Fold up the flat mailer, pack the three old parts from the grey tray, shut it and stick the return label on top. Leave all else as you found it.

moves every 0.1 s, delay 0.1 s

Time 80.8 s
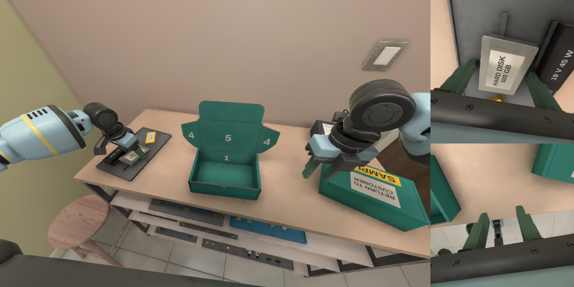C544 R571586310500600500599500489044e633538264 L415618356505599513409499540085e377554282 E506544

hold
hold
L500500500500500500493
hold
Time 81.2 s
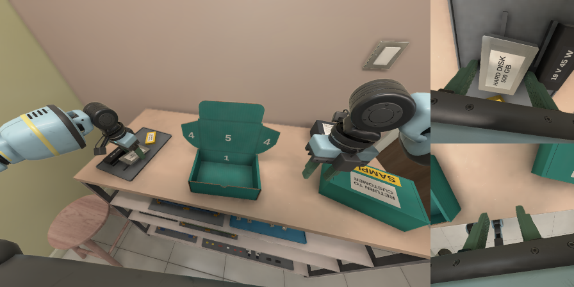C544 R571586310500600500599500489044e633538264 L415618356505599513409499540070e377554282 E506544

L500500500500500500493
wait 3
L500500500500500500493
L500498500500500500504
L500488500
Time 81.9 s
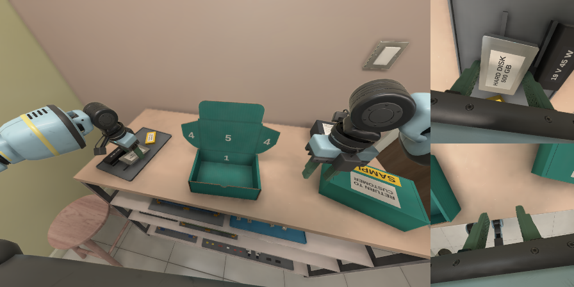C544 R571586310500600500599500489044e633538264 L415618356505599512409499540068e376553282 E506544

L500474500
L500463499
L500458499
L500462500
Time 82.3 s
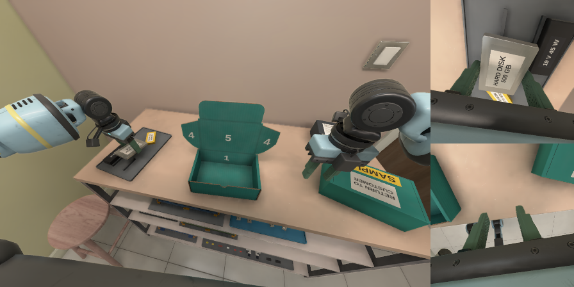C544 R571586310500600500599500489044e633538264 L416603356505599513409500540068e376549282 E506544

L500472500
L500485500
hold
hold
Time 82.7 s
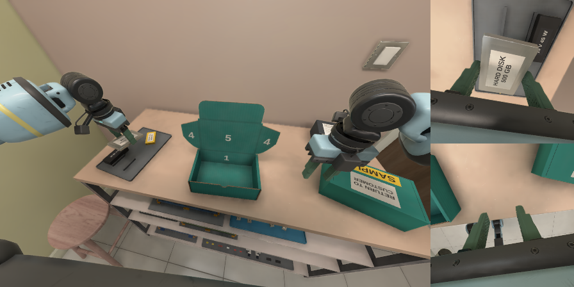C544 R571586310500600500599500489044e633538264 L416596356505599512409500540068e376547282 E506544

hold
L506490495
L514481489500499500500
R501500500 L528483479500495500500e500491500
L540492470500491500500e501494501
